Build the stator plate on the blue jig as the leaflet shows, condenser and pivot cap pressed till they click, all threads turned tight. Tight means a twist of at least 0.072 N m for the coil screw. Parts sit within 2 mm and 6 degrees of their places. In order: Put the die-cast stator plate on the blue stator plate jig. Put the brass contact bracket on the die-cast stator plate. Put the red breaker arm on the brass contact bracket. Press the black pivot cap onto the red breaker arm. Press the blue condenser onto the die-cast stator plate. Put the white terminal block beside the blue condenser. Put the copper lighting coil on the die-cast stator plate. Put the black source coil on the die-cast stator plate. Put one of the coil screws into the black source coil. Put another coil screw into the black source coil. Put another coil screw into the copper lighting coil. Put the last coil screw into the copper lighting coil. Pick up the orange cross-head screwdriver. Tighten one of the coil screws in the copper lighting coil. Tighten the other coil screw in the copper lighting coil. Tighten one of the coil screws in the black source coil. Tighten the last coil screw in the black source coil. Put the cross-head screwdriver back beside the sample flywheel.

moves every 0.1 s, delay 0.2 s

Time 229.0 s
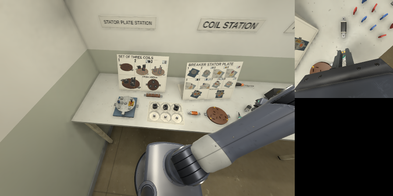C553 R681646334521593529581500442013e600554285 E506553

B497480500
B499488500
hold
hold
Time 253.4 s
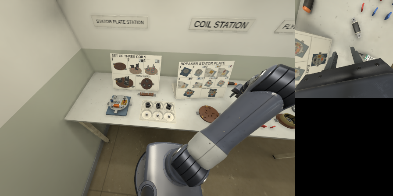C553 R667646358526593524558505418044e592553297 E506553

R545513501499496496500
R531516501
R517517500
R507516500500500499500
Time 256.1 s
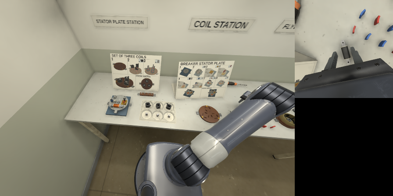C553 R686661355530593524562500421044e606570300 E506553

R498512499
R499508500
R500504500
hold
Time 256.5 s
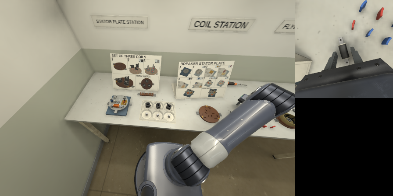C553 R686667354529593524562500421044e607572300 E506553

R499500499
R499499499500501500460
R499499499500501500460
R500499500500500500460
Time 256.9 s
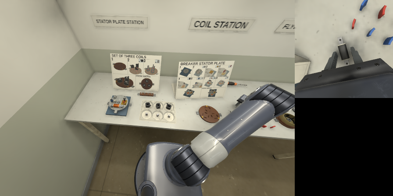C553 R686668354530593523561500421042e607572300 E506553

R500499500500500500467
hold
R499499499
hold
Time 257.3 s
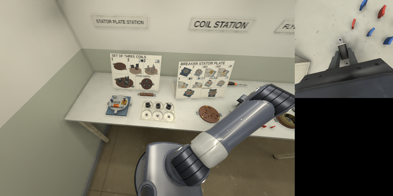C553 R686667355530593523561500421026e607572300 E506553

hold
R499496499
R499492500
R499483500
R499474500
R498465499500499500500
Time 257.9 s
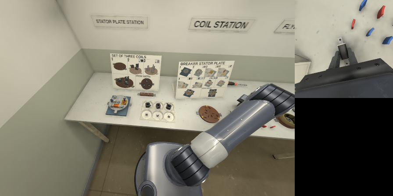C553 R686665355529593523561500421026e606570300 E506553

R494461500499498500500
R483465501499495499500
R470471502498491499500
R456478503497487499500
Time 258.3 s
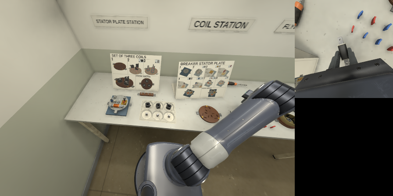C553 R684651355529593523563500422026e601562297 E506553

R445485505496483498500
R438489506496481498500
R436490505496481498500
R435491505496480498500
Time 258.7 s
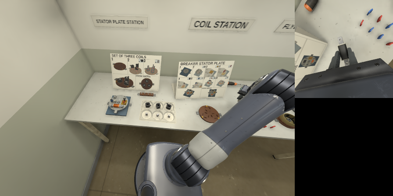C553 R664643357527593525578494438026e587549295 E506553

R436491505496480498500
R436491505496480498500
R435491505496480498500
R437492505497481499500
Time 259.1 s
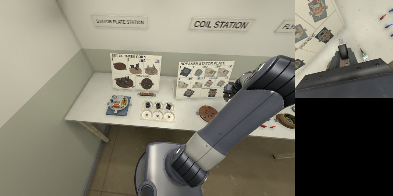C553 R636639359523594526592488464026e572539291 E506553

R435494506497481499500
R436496506497482500500
R436498505498482500500
R437499505499482500500
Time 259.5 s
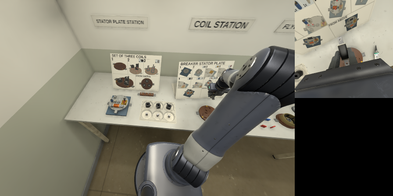C553 R605637362517595527599484496026e559533287 E506553

R436499505499482501500
R435499506499482501500
R437499506499483500500
R437499506499483500500
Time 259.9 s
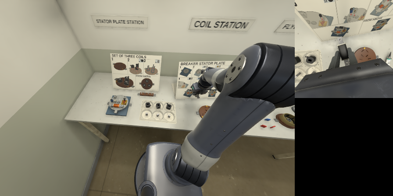C553 R580636364510595529597484520026e550530283 E506553

R435499506500482501500
R436500506500482501500
R436500506501482500500
R435499507501482500500
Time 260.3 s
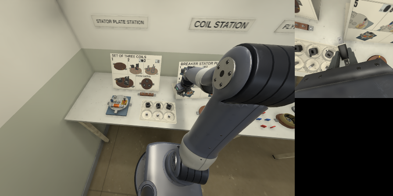C553 R553636366503595530588483544026e543529282 E506553

R436499506501482501500
R437501506500482502500
R435503506499482502500
R435505506497483503500
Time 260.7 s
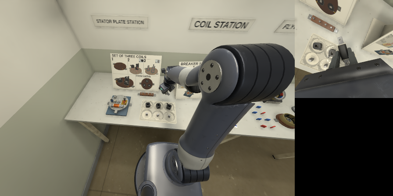C553 R525637369496595530573482566026e536530285 E506553

R435506505496483504500
R435507505496483505500
R437507504496483505500
R436508504496483505500
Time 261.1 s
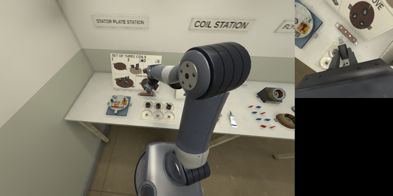C553 R497639370485596523554488583026e527535293 E506553

R437508505497483506500
R436508505497483507500
R438507504498483507500
R445509504499485507500
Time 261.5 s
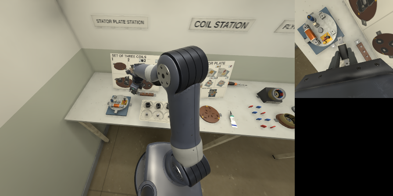C553 R466643372472595511528497596026e516543303 E506553

R453512503499488506500
R468515503499492505500
R481517502500495503500
R493517501500498502500
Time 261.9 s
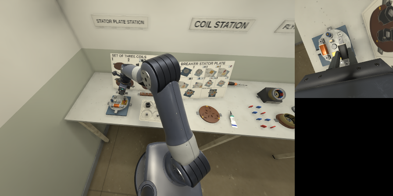C553 R447647373464593504511500599026e507552310 E506553

R499516500
R502512500
R501507500
hold
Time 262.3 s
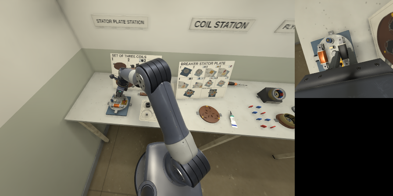C553 R444655374462593502508501600026e505556313 E506553

hold
R501499499
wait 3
R502499499
R503499499
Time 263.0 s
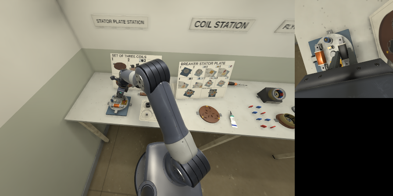C553 R443656374462593502508501600026e504556313 E506553

hold
R501498499
hold
hold
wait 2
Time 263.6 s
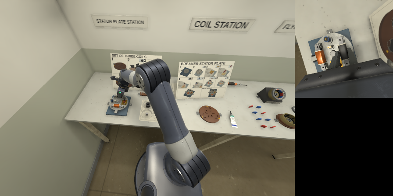C553 R444657374462593502508501600026e505556313 E506553

R501499499
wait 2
R501499499
R501500499
R501501499
hold
R501501499
R500502499
R499502499
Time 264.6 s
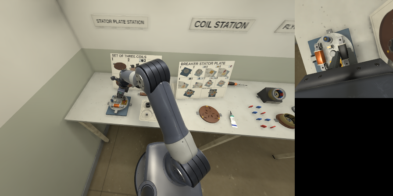C553 R444657374462593502508501600026e504556313 E506553

R499502500
R500502500
R501502499
R501501499
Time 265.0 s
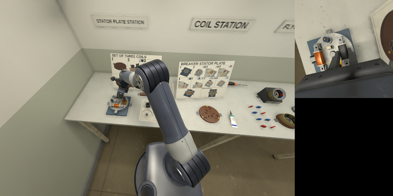C553 R443659374462593502508501600026e504557314 E506553

R501501499
hold
hold
R501501499500500500510
R501501499500500500507
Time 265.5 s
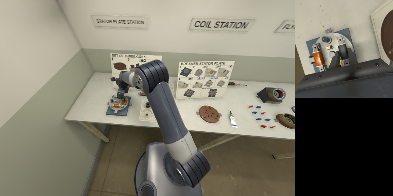C553 R443659374463593503508500600026e504557314 E506553

hold
hold
hold
hold
R501496499
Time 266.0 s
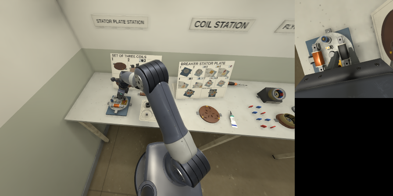C553 R444660374463593503508500600033e503557314 E506553

R501493499
R502485500
R505479501500500499500
R515476504499500495500
R527477508499500490485
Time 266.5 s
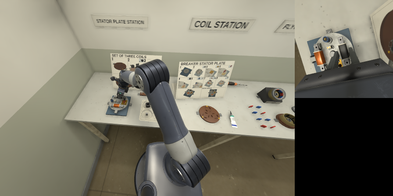C553 R444655374463593503508500600033e505555312 E506553

R540485512499500487500
R550492516499500486500
R557497518499500486500
R557501518499500487500
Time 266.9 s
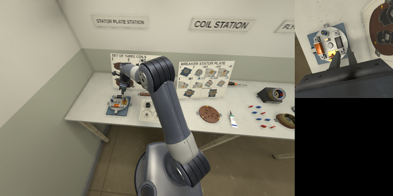C553 R457648378477597501508500600018e509553313 E506553

R550506516499500489500
R542510514500500490500
R529512509500500493500
R517513504500500496500
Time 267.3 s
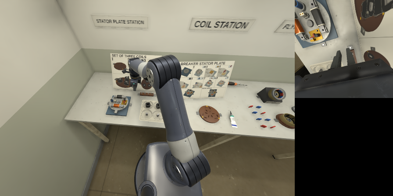C553 R480649386495600500509500600018e514555317 E506553

R508511501
R503507499
R501503499
hold
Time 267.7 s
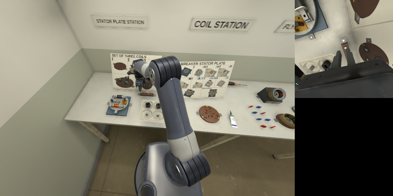C553 R486655388500600500509500600018e515557319 E506553

hold
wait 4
R502502499
R503505500
R505509501
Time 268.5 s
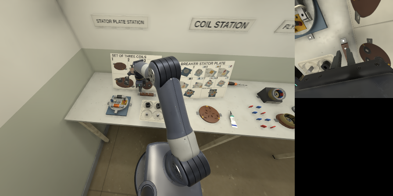C553 R486655388500600500509500600018e515557320 E506553

R505512501
R504514500
R503513500
R502511500
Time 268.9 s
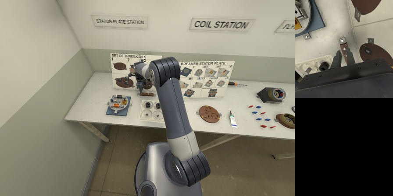C553 R487660389500600500509500600018e515559321 E506553

R501508499
R501505499
R501503499
hold
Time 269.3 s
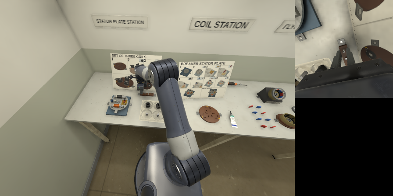C553 R488665389500600500509500600018e514561323 E506553

hold
R501499499500500500482
hold
hold
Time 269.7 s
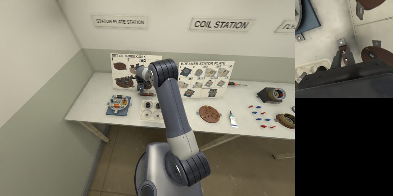C553 R488665389500600500509500600018e514561323 E506553

hold
hold
hold
R501497499
R501493499
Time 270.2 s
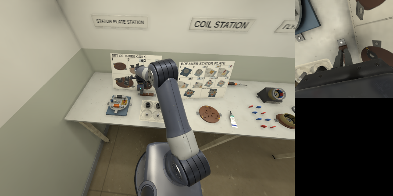C553 R488665389500600500509500600008e514561323 E506553

R501486499
R501478499
R500469499
R497465498
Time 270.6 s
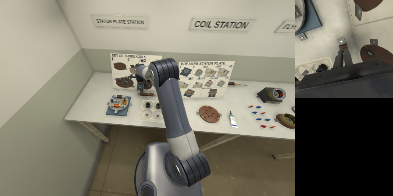C553 R488660389500600500509500600008e515559321 E506553

R489466494
R479473489
R466481483
R456490478
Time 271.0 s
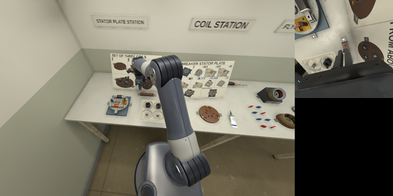C553 R483646387500600500509500600008e514554316 E506553

R451497476
R451502476
R459507480
R470512485
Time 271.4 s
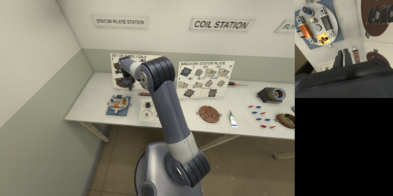C553 R462645377500600500509500600008e505554312 E506553

R483514491
R493513496
R499510498
R500506499
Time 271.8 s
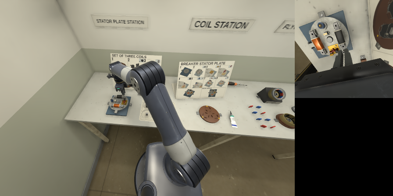C553 R453650373500600500509500600008e500557312 E506553

R501503499
hold
hold
hold
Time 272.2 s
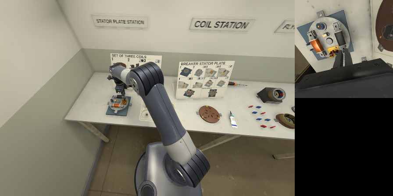C553 R453652373500600500509500600008e499558312 E506553

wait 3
R501500499
R500502499
R500502500
R501502500
R501501499
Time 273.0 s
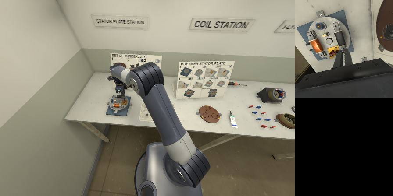C553 R453653373500600500509500600008e499559312 E506553

R501501499
R501502499
R501502499
hold
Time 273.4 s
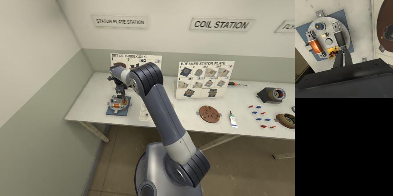C553 R453654373500600500509500600008e499559312 E506553

hold
R501501499
R501502499
R501504499
R501505499
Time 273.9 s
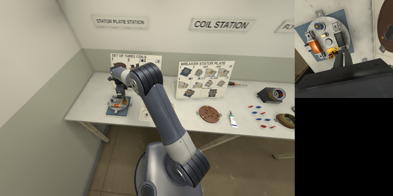C553 R453655373500600500509500600008e499559313 E506553

R501504499
R501503500
hold
hold
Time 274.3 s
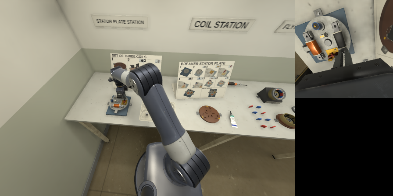C553 R453657373500600500509500600008e498560313 E506553

R501500500500500500510
R501500500500500500506
hold
hold
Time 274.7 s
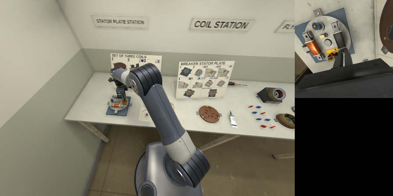C553 R453658373500600500509500600014e498560313 E506553

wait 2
R500497499
R501493499
R503486500
R508480502
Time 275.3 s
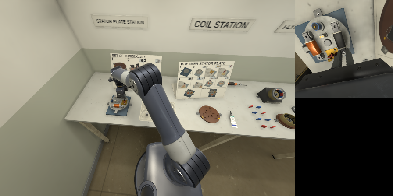C553 R453656373500600500509500600014e499560313 E506553

R519478506
R531482510500500500504
R544487515
R551494518
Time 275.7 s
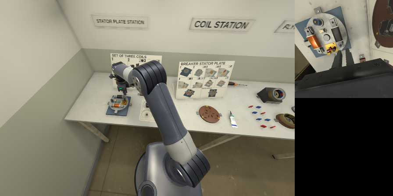C553 R461648376500600500508500600014e504555312 E506553

R556499520
R554504519
R546508516
R535512512
